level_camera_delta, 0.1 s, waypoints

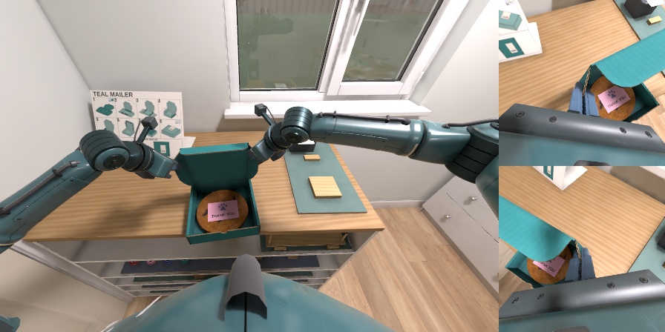R 13 359 437, -42 77 47, 63 -13 77, 2. L -217 367 395, 26 75 61, 86 11 -50, 2. Base. Camera 1420, 0 68 73, 100 0 0

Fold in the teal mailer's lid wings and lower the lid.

R495507495509525507498 L508507498509476496498 B500500500
